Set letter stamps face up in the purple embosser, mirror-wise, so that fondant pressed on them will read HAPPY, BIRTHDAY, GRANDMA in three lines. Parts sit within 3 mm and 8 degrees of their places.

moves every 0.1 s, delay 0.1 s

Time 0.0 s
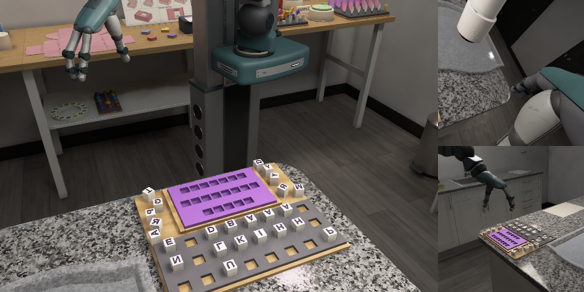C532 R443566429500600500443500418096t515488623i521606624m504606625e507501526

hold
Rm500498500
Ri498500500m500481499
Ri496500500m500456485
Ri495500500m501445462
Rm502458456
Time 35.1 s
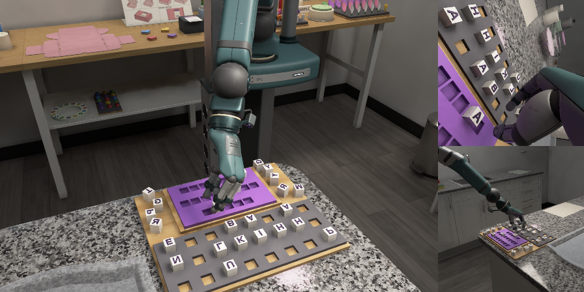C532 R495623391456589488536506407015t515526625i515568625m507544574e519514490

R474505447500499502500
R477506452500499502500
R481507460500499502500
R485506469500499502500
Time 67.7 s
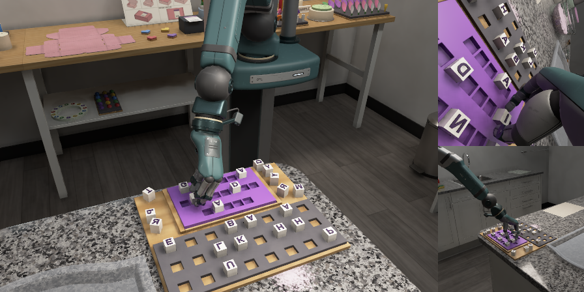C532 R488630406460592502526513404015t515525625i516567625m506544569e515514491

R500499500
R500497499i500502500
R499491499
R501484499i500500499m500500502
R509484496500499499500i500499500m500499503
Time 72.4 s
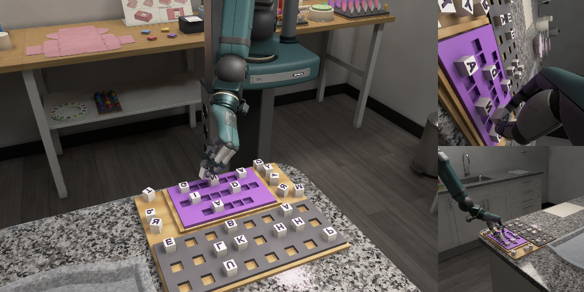C532 R493624421446580474538496408007t515531624i516561626m506544568e519504503

R500510500
R501506501
R501505502
R500503500505501498500
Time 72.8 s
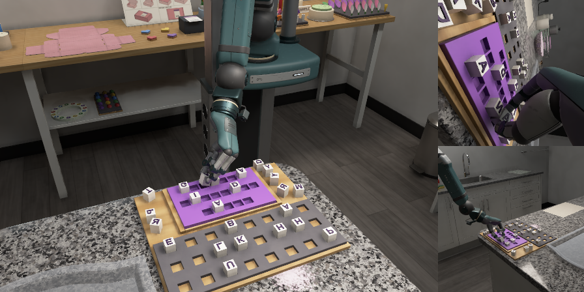C532 R493628421446580474537495407007t515531624i516561626m506544568e518506499

R499503498509502495500
R498503496511503495500
R497502496510502496500
R497501496509502496500
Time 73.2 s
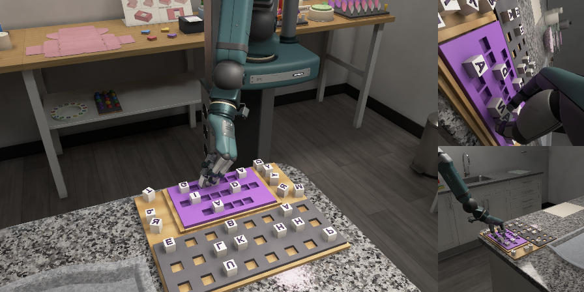C532 R493629421450585484535503406006t515531624i516562626m506544568e518506499

R497501496509502496500
R497501497506501498500
R498501498503500499500
hold
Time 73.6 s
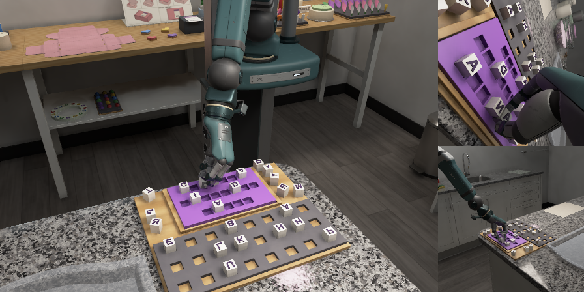C532 R492630420454588494534511407006t515531624i516561626m506544568e517507499

hold
Rt501504499i500496499
Rt500501500i500499500
Rt500499500i500501500
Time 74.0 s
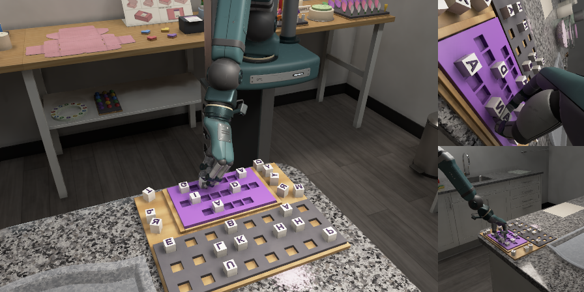C532 R492630420454589495534512407007t516531624i516562626m506544568e517507499

Rt500497500i500503500
Rt500495500i500505500
Rt500495500i500506500m500500502
Rt500497500i500504500
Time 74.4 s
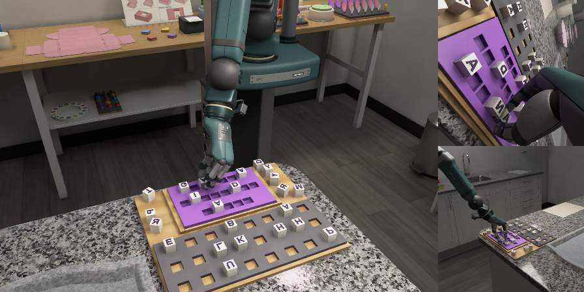C532 R492630420454588495534512407012t515527625i516566626m506544568e517507499

Ri499501500m500500502
Rm500500502
Rm500500502
Rm500500502
R500499500m500500502
R500497500m500500502
R500491500t500501500
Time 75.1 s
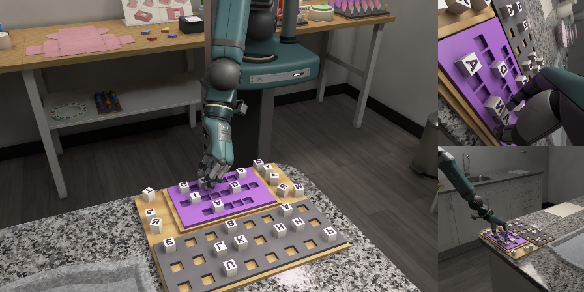C532 R492630420454588495534512407015t515525624i515568626m507544572e517507499

R502485499m500500502
R510485495499500499500
R521489490499499497500
R536492482499499495500
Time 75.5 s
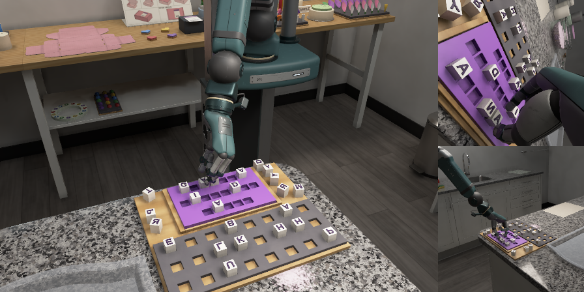C532 R493625419454589494534511407015t515526624i515568626m507544574e519505501

R547493477498499493500
R552496474498499492500
R554499474498499492500
R554504474499499492500
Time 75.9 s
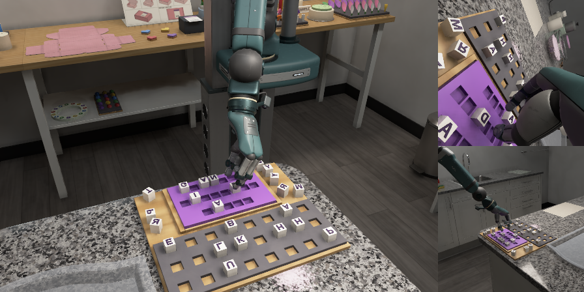C532 R510622411462592491536506407014t515526624i515568626m507544574e524506499

R553507475499499492500
R544509479499500493500
R533508484499500495500
R519505492
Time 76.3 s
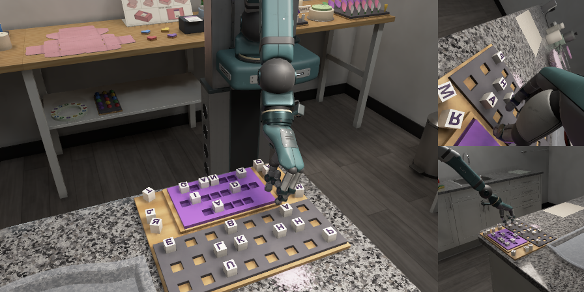C532 R530625401472596490537501407014t515526624i515568626m507544574e531510493

hold
R502499500
R501499500
R501500500500500500500
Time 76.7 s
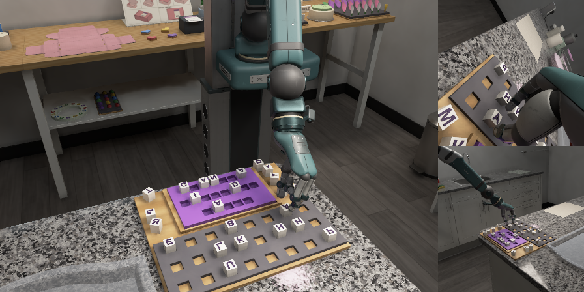C532 R535626398474596490537500407014t515526624i515568626m507544574e532512491

hold
R500503500
R500509500500499501500
R500513500
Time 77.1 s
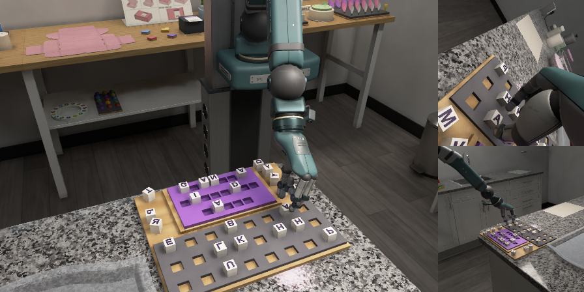C532 R535627398474596490537500407014t515526624i515568626m507544574e532512491

R500513500
R500508500
hold
hold
